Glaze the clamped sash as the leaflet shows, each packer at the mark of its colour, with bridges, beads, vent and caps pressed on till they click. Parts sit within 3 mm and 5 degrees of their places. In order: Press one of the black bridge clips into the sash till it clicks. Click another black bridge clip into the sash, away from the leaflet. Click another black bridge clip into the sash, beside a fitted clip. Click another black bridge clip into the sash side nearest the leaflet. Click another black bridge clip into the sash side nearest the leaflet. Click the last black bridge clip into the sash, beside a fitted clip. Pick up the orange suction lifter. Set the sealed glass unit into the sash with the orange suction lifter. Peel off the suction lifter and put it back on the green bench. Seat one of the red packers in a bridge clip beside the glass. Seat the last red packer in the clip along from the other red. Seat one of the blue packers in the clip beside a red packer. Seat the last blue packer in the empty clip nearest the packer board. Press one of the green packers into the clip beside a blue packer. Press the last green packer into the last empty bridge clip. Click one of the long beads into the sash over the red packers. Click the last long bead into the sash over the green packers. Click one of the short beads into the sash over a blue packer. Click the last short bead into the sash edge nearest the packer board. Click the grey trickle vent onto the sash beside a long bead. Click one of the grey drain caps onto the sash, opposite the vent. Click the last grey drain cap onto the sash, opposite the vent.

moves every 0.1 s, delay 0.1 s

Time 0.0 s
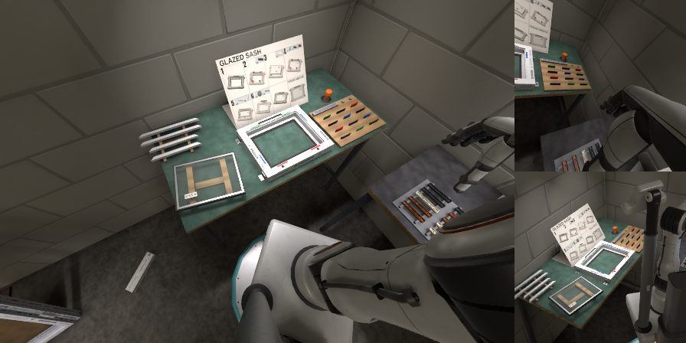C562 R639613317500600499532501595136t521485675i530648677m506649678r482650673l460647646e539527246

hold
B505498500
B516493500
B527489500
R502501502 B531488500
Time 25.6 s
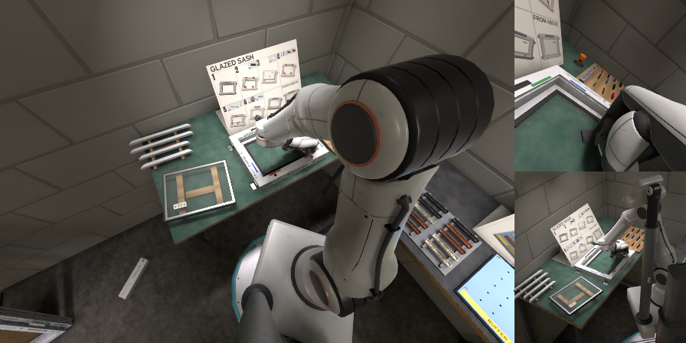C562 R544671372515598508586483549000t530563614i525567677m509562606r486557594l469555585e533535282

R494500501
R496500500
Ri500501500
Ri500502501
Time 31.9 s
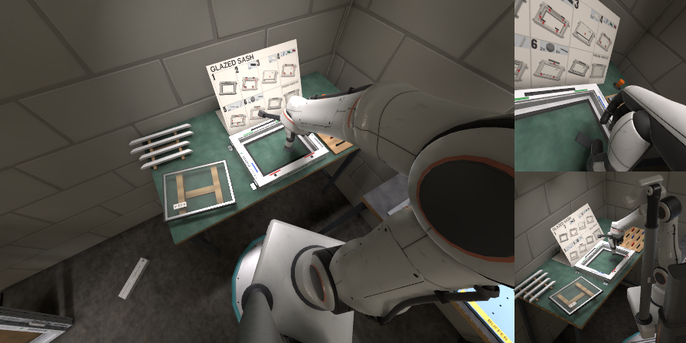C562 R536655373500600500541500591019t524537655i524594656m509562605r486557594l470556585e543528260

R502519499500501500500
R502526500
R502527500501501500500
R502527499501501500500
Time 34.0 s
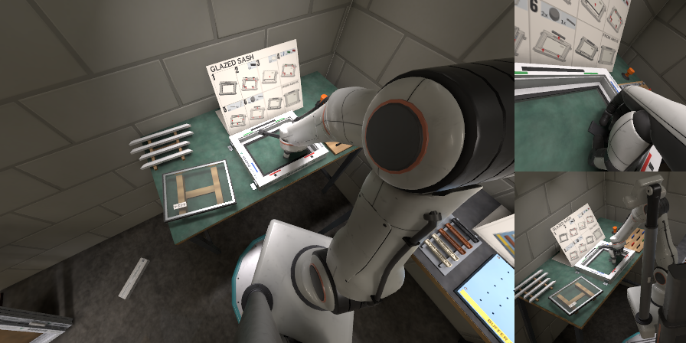C562 R537677374500600500543500590006t524546656i525586657m509562605r486557594l470556585e540532276

Rt500496499i500499499
Rt501498497i501497497m500500497r500500497l501500497
R500500499t501499497i501495497m500499495r500500496l501501496
R500499499t501504499i501494499r500500496
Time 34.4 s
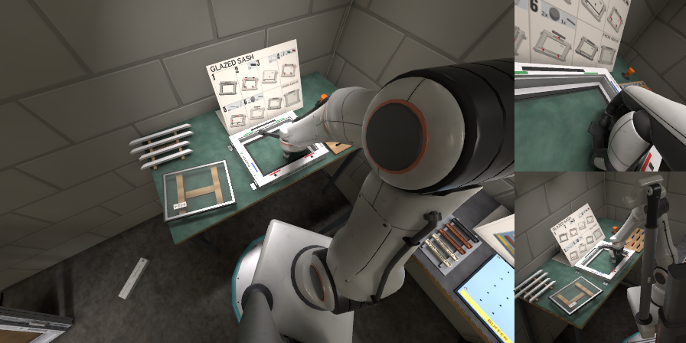C562 R537677373500600500543500590008t525544654i526584655m509562602r486557591l470556582e540532276

Rt500505499m500500495r500500496l501501496
R501500499m500500495r500500496
R501501499t500506498r500500496l501501497
Rm500500496r500501496l500501497
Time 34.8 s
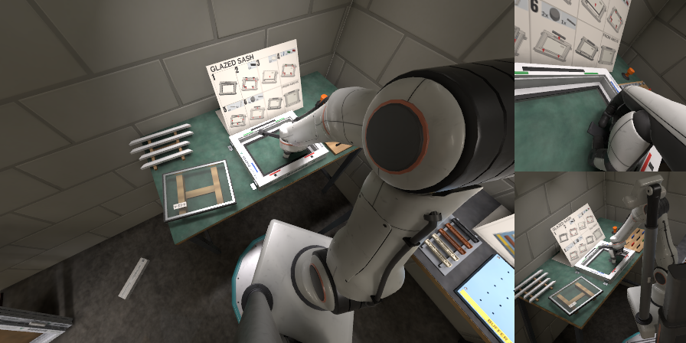C562 R537677373500600500543500590007t525543655i526584656m509561596r486557587l470557578e540532276

Rm500500496r500501496l500501497
hold
R501500499t500505498m500501496r499501496l500501497
hold
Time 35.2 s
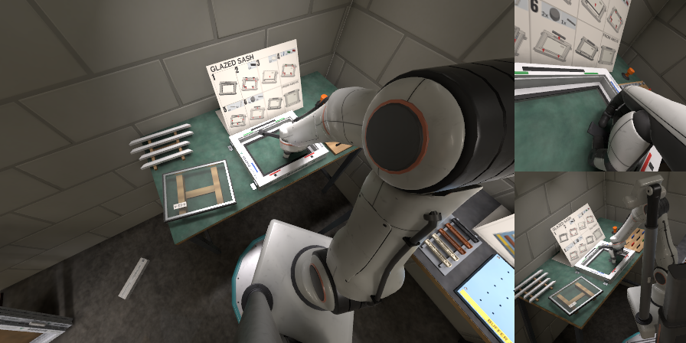C562 R537677373500600500543500590007t525544655i526584656m509561592r486558582l470558575e540532276

hold
R501496499t500506498m500502498r500502499l500501499
R500493499
R500490500
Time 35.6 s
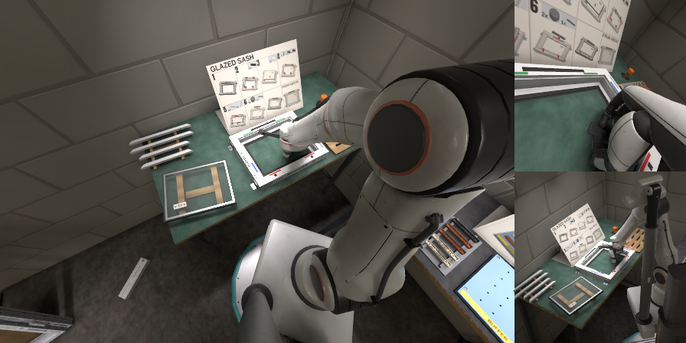C562 R537675373500600500543500590008t524544655i526584657m509564589r486560580l469560573e540532275

R501488499r499502499
R501477499
R500466499500502500500
R493460497500509500500
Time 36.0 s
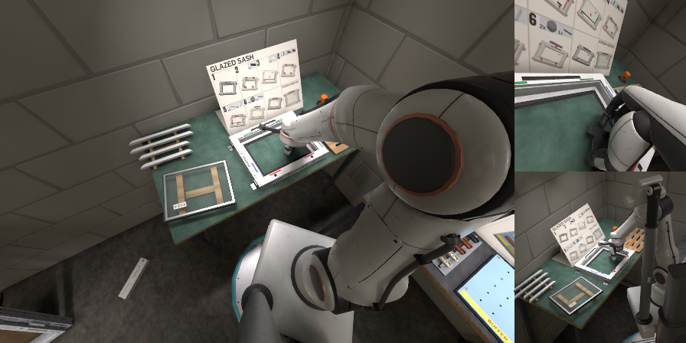C562 R537666373500600501544499590008t524544655i526584657m509564589r485561579l469560573e542529267

R485463493499518500500
R477477490498527500500
R472492489498534501500
R470500488499537500500
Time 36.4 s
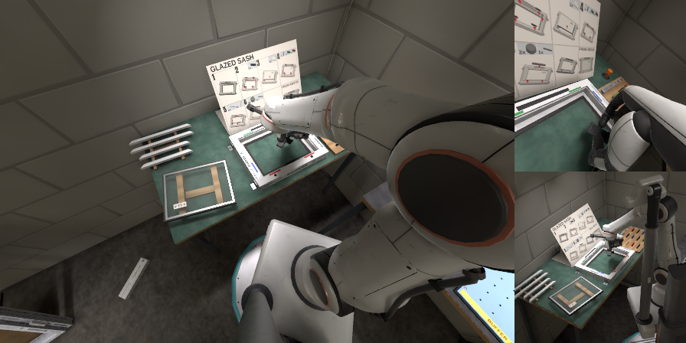C562 R528655370499600501575500567008t524544655i526584657m509564589r485561579l469560573e538529266

R471501488498537500500
R472500488498536501500
R471500488498536501500
R471501488498536500500
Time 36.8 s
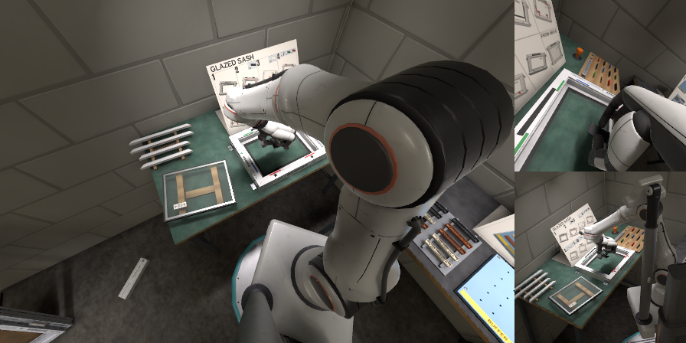C562 R515655365500600501599500517008t524544655i526584657m509564589r485561579l469560573e528534278

R471501489498537500500
R471501489498537501500
R472501488499537501500
R472500488499537501500
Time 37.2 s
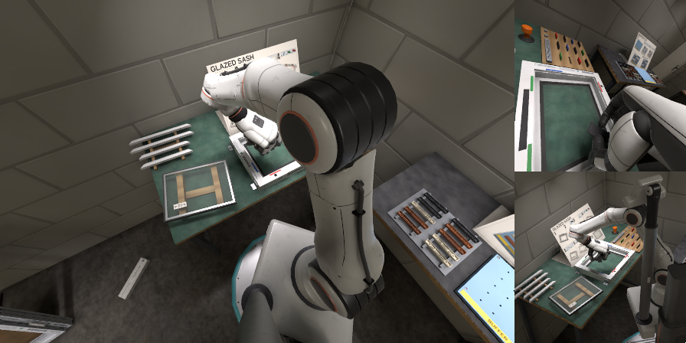C562 R502655360501600501592499461008t524544655i526584657m509564589r485561579l469560573e519542290

R472500489499536501500
R473504489499535502500
R474509489499534502500
R482517492499525501500
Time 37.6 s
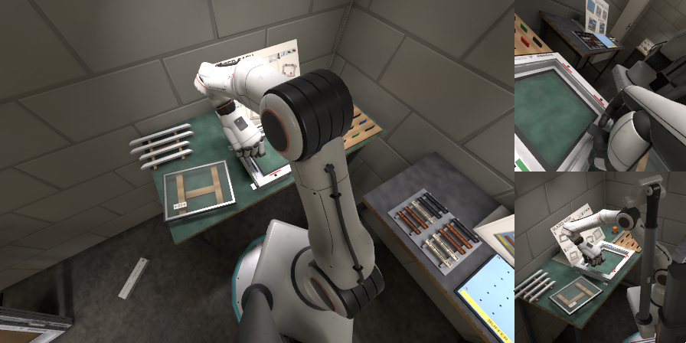C562 R490657355501600500559500419008t524544655i526584657m509564589r485561579l469560573e515549298

R491522496499513501500
R497516498500505502500
hold
R502499499500500501500
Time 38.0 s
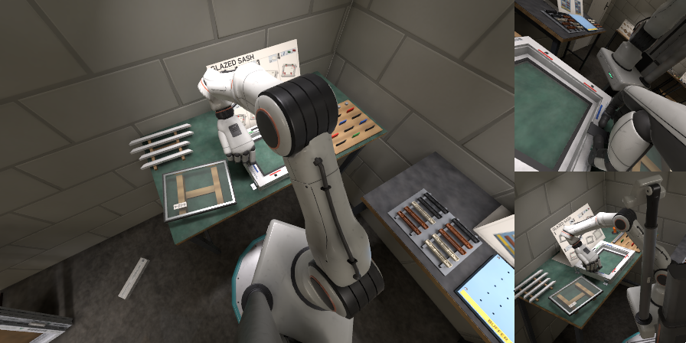C562 R487663354501600500549500413008t524544655i526584657m509564589r485561579l469560573e514552301

R501499499
Rt501505498i501494497
hold
R502501500
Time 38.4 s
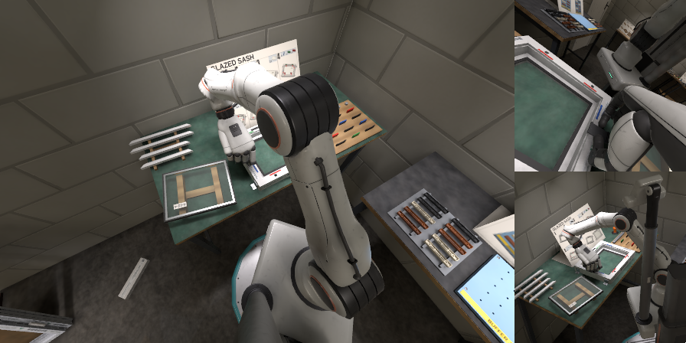C562 R487663354500600499549499413008t525544655i526584657m509564589r485561579l469560573e514552301

R503502500
R502503500
R501503499
R501504499
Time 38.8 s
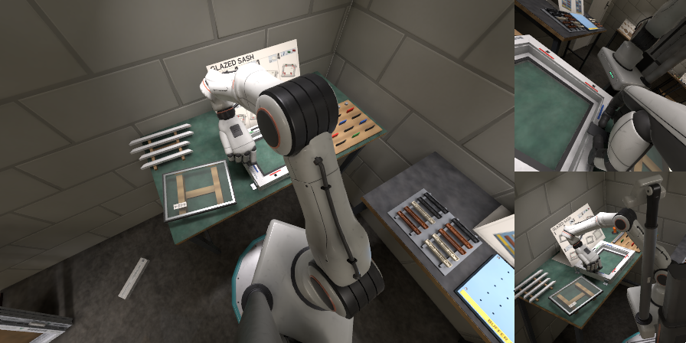C562 R488665355500600499549499413008t525544655i526584657m509564589r485561579l469560573e514553301

R501504499
R501504499
R501499499
hold
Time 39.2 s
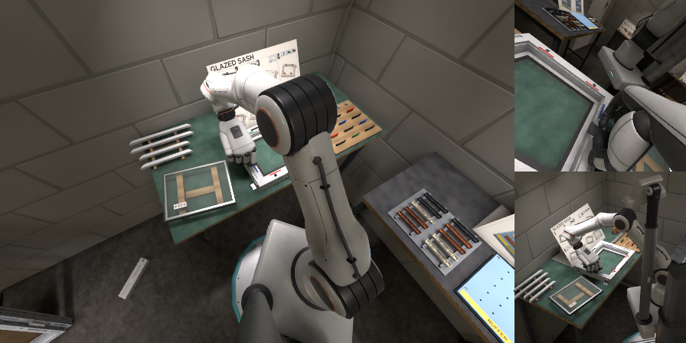C562 R488666354500600500549499413009t525543655i526583656m509564589r485561579l469560573e514553302

hold
hold
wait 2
Rt500503499i500497499
R501499500t500501500i500499500
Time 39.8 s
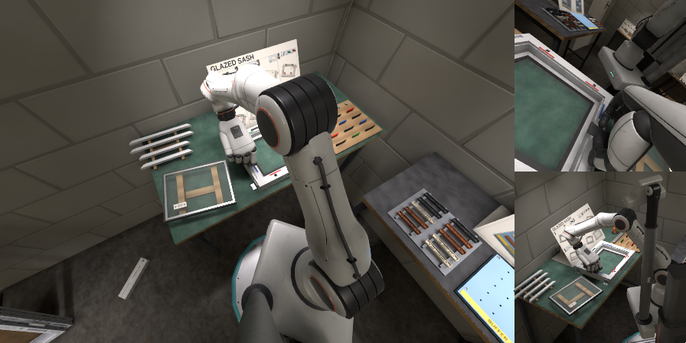C562 R488666354500600499549499413009t525543655i526583656m509564589r485561579l469560573e514553302

Rt500499500i500501500
Rt500498500i500502500
Rt500497500i500503500
Rt500494500i499509500m500498506r500497504l501497503
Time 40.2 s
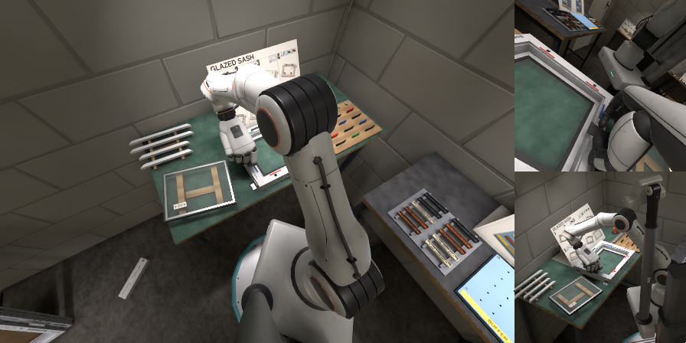C562 R488666355500600499549499413011t525542655i526584656m509564589r485561579l469560573e514553302

Rt499494500i498510500m500497510r501496505l500498504
Rt499497500i498509500m500498512r500498509l501497508
Ri499506500m500500509r500499506l501499504
Rt500501499m500501506
